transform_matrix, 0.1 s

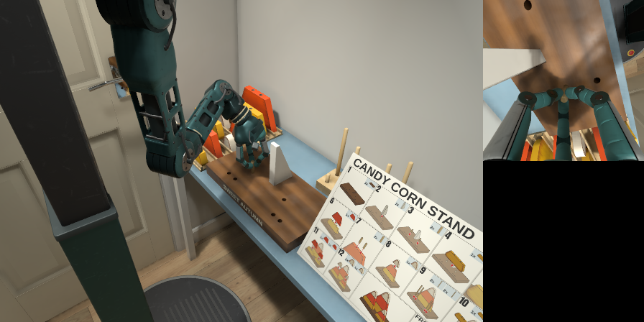R 365 92 80, 8 -9 -99, -65 75 -12, 5, tips 0 -10 151, 10 6 151, -10 6 151. Base. Camera -94 -629 780, 39 67 -63, 86 -51 -2
matrix: -0.757 -0.648 0.083 0.365 -0.653 0.752 -0.090 0.092 -0.004 -0.122 -0.993 0.080; gripper: 0.005; thumb: 0.000 -0.010 0.151; index: 0.010 0.006 0.151; middle: -0.010 0.006 0.151
base: 0.000 0.000 0.000

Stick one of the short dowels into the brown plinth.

matrix: -0.757 -0.649 0.077 0.363 -0.654 0.752 -0.090 0.092 0.001 -0.119 -0.993 0.075; gripper: 0.009; thumb: 0.000 0.007 0.141; index: -0.015 -0.005 0.134; middle: 0.015 -0.006 0.134
